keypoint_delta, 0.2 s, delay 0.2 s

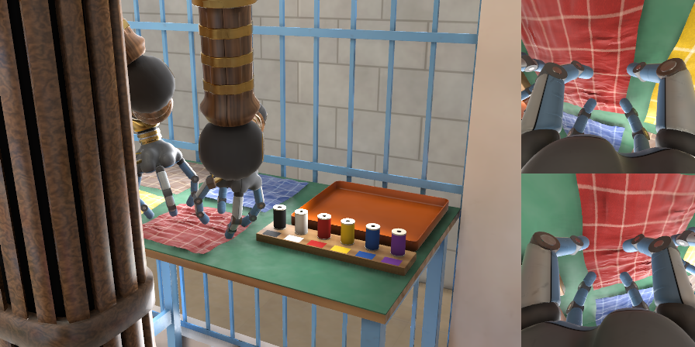R -101 603 1384, -24 96 15, -22 -20 96, 88, tips 0 -59 179, 49 0 179, 0 49 179, -50 0 179. L -251 604 1475, 24 96 -14, -95 20 -26, 88, tips 0 58 178, 50 0 179, 0 -50 179, -49 0 179. Base. Camera 618, -1 33 94, 100 2 0

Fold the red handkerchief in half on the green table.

R486497502519496492520515479t500508500i501500500m500501500r499500500 L508497487486497514474514509t500492501i501500500m500499500r499500500 B500500500
